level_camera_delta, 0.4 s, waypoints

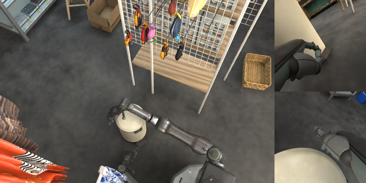R -285 1849 690, 16 99 -4, -99 16 0, 0, tips 77 114 95, 27 96 125, 6 100 132, -16 93 126, -38 82 109. L -178 2093 428, 18 96 22, -29 27 -92, 0, tips 39 -93 113, 34 -130 144, 6 -48 76, -11 -45 70, -26 -45 65. Camera 2194, -6 89 45, 100 7 0

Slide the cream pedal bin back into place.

R526521492500496503500t500500500i500500500m500500500r500500500l500500500 L500500500t500500500i500500500m500500500r500500500l500500501
